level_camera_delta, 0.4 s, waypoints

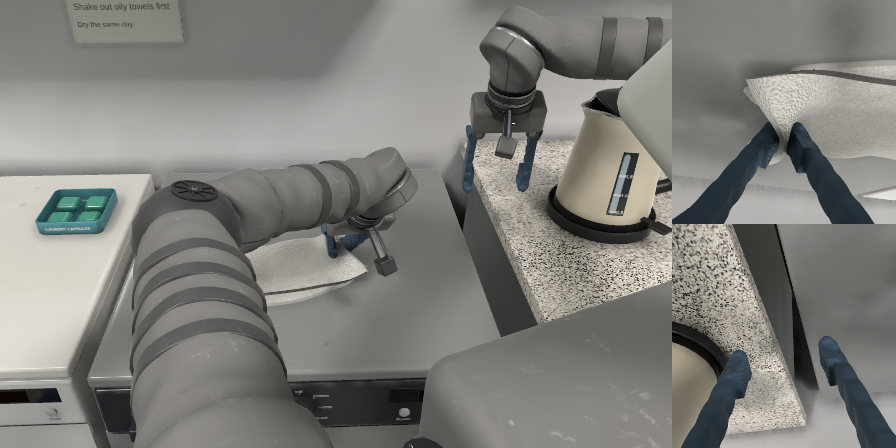R 257 485 824, 8 96 27, -100 7 7, 70. L 6 618 819, -22 83 52, -95 -7 -30, 4. Camera 1497, 0 57 82, 100 0 0

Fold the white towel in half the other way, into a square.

R500500500 L485464496503500489496
